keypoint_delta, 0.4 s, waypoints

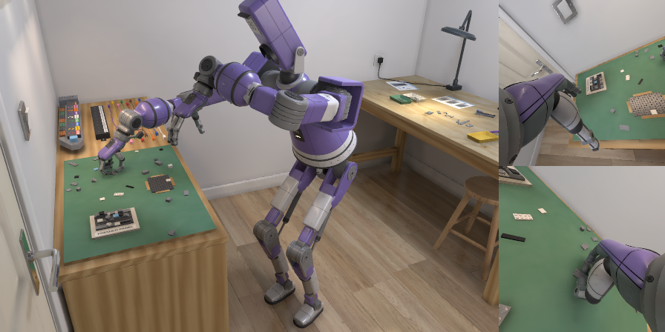R -528 757 1416, 0 100 0, -79 0 -61, 4, tips 18 32 107, 19 59 108, 7 44 74, -10 40 66. L -201 515 1225, 0 100 0, 74 0 67, 96, tips 15 12 123, 21 -106 124, 4 -106 125, -13 -107 122. Base. Camera 766, 0 46 89, 100 0 0

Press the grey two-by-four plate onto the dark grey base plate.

R500502500497500498504500504t500504497i500496497m500500497r500500496 L500500500
